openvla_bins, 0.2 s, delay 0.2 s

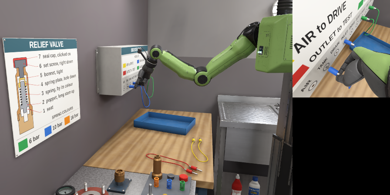R -57 -63 1442, -48 86 -19, -3 19 98, 0, tips 17 38 124, 16 56 125, 7 44 70, -10 40 62. Base. Camera 599, 1 -98 -22

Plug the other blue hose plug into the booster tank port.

124 128 129 128 127 129 0 128 128 128 128 128 128 128 128 127 128 128 127 128 128 128
